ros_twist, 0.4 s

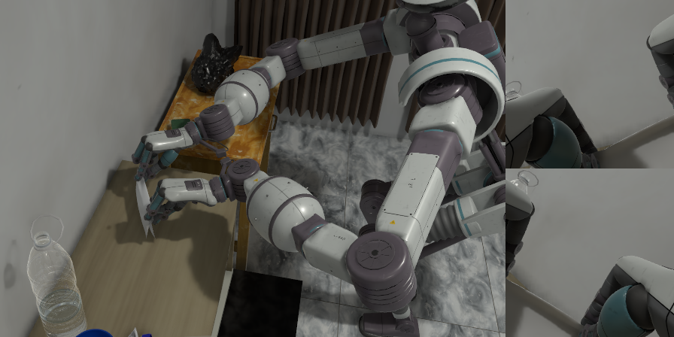R 841 291 771, 49 38 -78, 69 38 62, 0, tips 21 44 154, 26 61 154, 9 56 79. L 763 431 773, 58 22 -79, -69 -39 -61, 0, tips 21 -46 154, 25 -65 155, 9 -56 78. Camera 421 1362 1804, 8 -75 -66, -98 -16 6

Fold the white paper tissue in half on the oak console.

right_twist: {linear: {x: -0.077, y: -0.040, z: -0.042}, angular: {x: 0.00, y: 0.00, z: 0.00}}
right_gripper: {position: 0.000}
right_thumb: {thumb_x: 0.000, thumb_y: 0.000, thumb_z: 0.000}
right_index: {index_x: 0.000, index_y: 0.000, index_z: 0.000}
right_middle: {middle_x: 0.000, middle_y: 0.000, middle_z: 0.000}
left_twist: {linear: {x: -0.074, y: -0.042, z: -0.040}, angular: {x: 0.00, y: 0.00, z: 0.00}}
left_gripper: {position: 0.000}
left_thumb: {thumb_x: 0.000, thumb_y: 0.000, thumb_z: 0.000}
left_index: {index_x: 0.000, index_y: 0.000, index_z: 0.000}
left_middle: {middle_x: 0.000, middle_y: 0.000, middle_z: 0.000}
